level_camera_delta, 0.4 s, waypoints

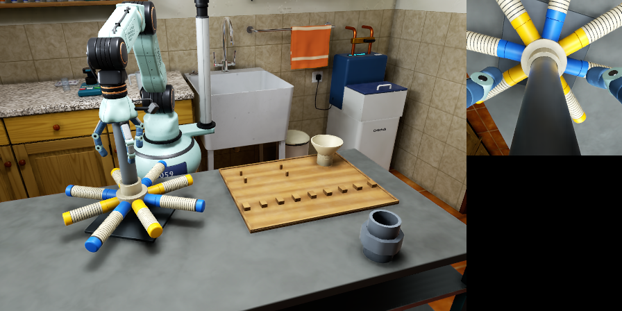R -296 380 817, 0 100 -1, -47 -1 -88, 93, tips 0 -55 147, 47 27 147, -47 28 147. Base. Camera 594, -1 44 90, 100 2 0

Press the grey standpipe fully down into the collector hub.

R500486500500500500532t500484500i514508500m485508500 B500500500
